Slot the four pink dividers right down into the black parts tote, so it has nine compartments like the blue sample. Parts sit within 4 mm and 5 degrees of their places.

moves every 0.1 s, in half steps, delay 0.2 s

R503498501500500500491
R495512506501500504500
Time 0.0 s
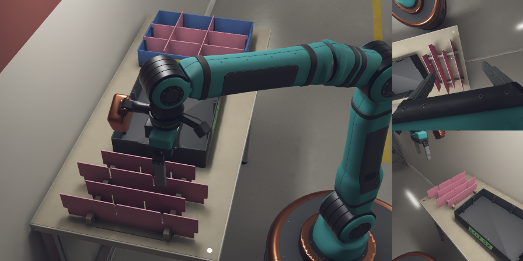C544 R482710440500600500477500403110

R482536512501500509476
R464566522504500517500
R449592528505500521485
R441610531506500527500
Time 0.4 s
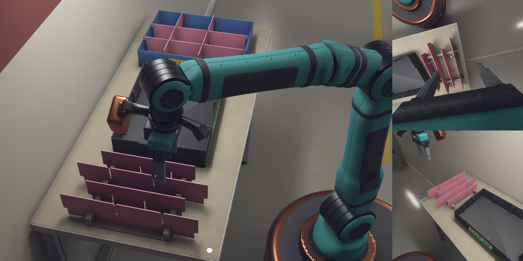C544 R479715441496600501477500403086

R438616533505500528485
R436618534506500530500
R437616536506502530489
R440612533507502529500
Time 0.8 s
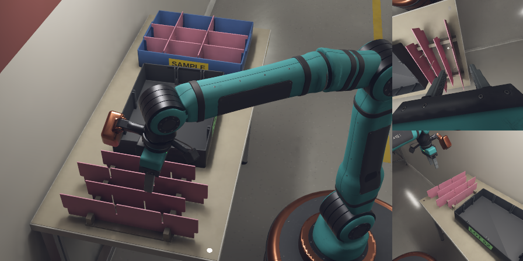C544 R469735446481598504478500403056

R445600530506500527495
R455582523505500521500
R466562518502500518500
R479538512
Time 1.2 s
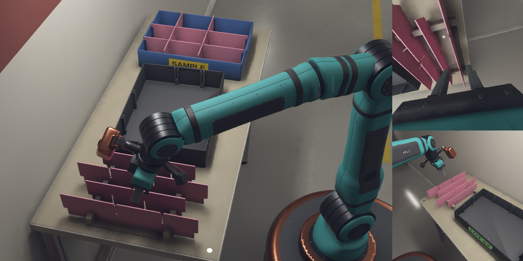C544 R459753451467594508477500403040

R490518507
hold
R502500503501500502500
R502498503
